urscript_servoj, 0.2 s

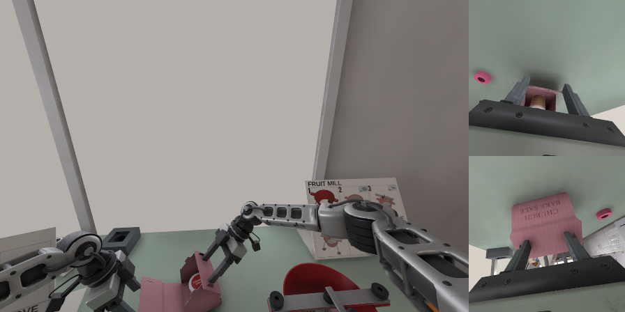R joints 77 37 -98 71 -48 55 -80, 518 -98 92, -4 71 -71, -100 -6 0, 66. L joints 74 34 -86 82 -89 67 -42, 507 107 78, 2 -34 -94, 100 6 0, 66. Torso joints 433. Base. Camera 127 -33 554, 90 -34 -27, -35 -94 0
servoj([1.3508, 0.6487, -1.7069, 1.2390, -0.8316, 0.9647, -1.4029]) # right
rq_move(101) # right
servoj([1.2885, 0.6019, -1.5094, 1.4287, -1.5585, 1.1776, -0.7356]) # left
rq_move(103) # left
set_torso([0.433])
set_base([0.000, 0.000, 0.0000])

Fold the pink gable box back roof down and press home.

servoj([1.3485, 0.6468, -1.7070, 1.2375, -0.8306, 0.9642, -1.4045]) # right
servoj([1.2832, 0.6082, -1.4981, 1.4279, -1.5408, 1.1725, -0.7483]) # left
set_base([0.000, 0.000, 0.0001])
